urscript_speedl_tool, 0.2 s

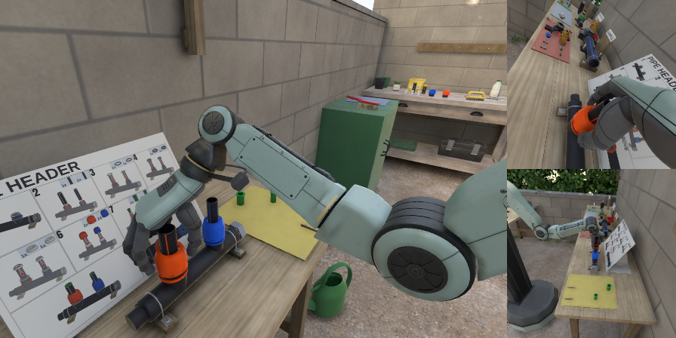R -153 366 379, 0 100 1, -89 0 -46, 61, tips 19 16 149, 31 96 150, 8 96 150, -13 48 80. Base. Camera 475, 1 43 90, 100 -2 0

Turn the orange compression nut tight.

speedl(in_tool([0.005, -0.001, 0.000, 0.02, 0.00, -1.46]), a=5)
rq_move(121)
set_thumb([0.000, 0.000, 0.000])
set_index([0.000, 0.000, 0.000])
set_middle([0.000, 0.000, 0.000])
set_ring([0.000, 0.000, 0.000])
set_base([0.000, 0.000, 0.00])
